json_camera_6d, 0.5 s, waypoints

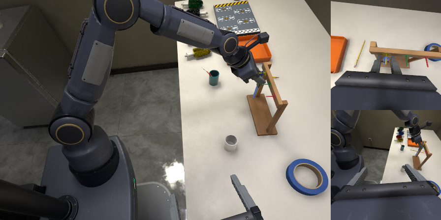R 74 155 385, -10 -43 89, 95 -32 -5, 110. L 331 -113 718, 75 37 55, 0 83 -55, 26. Camera 747, -15 -55 -82
{"right": {"position": [0.074, 0.155, 0.385], "rotation": [-0.308, -0.842, -0.444, 0.946, -0.321, -0.046], "gripper": 0.110}, "left": {"position": [0.331, -0.113, 0.718], "rotation": [0.666, -0.414, -0.621, 0.001, 0.833, -0.554], "gripper": 0.026}}

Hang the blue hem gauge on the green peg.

{"right": {"position": [0.074, 0.155, 0.385], "rotation": [-0.309, -0.841, -0.444, 0.946, -0.322, -0.047], "gripper": 0.110}, "left": {"position": [0.333, -0.114, 0.718], "rotation": [0.666, -0.414, -0.620, 0.002, 0.833, -0.554], "gripper": 0.011}}
